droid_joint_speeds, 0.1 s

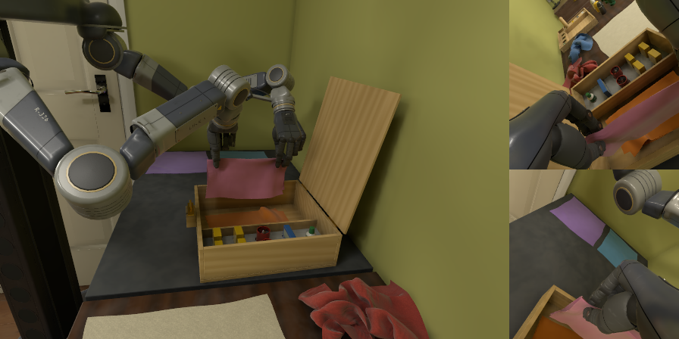R joints 14 60 -60 81 83 -88 -50, 436 43 176, 0 0 -100, -29 96 0, 0, tips 15 38 125, 16 52 126, 6 45 63, -10 43 56, -22 41 51. L joints 18 62 -42 57 68 -84 -51, 608 88 168, 0 0 -100, -29 96 0, 0, tips 15 -34 124, 24 -48 125, 6 -48 125, -10 -43 56, -22 -41 51. Torso joints 565. Base. Camera 579 -656 469, -5 91 -40, 100 8 5

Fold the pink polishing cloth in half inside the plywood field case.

[-0.01, -0.13, -0.23, -0.09, -0.07, 0.27, -0.10, 1.00, 0.000, 0.000, 0.000, 0.000, 0.000, 0.000, 0.000, 0.000, 0.000, 0.000, 0.000, 0.000, 0.000, 0.000, 0.000, 0.09, -0.21, -0.05, -0.01, -0.05, 0.13, -0.19, 1.00, 0.000, 0.000, 0.000, 0.000, 0.000, 0.000, 0.000, 0.000, 0.000, 0.000, 0.000, 0.000, 0.000, 0.000, 0.000, -0.012, 0.000, 0.000, 0.00]
